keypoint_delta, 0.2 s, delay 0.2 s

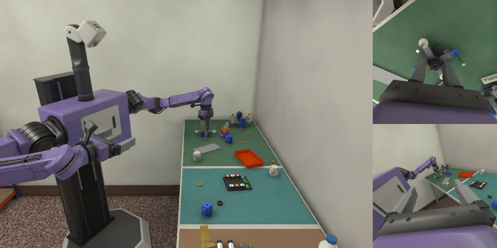R -228 360 747, 49 7 87, 86 12 -50, 94. L 110 615 1395, 0 100 0, 63 0 78, 41. Camera 667, -1 39 92, 100 1 0

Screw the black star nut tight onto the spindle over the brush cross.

R500500500 L500500500469500472531500528
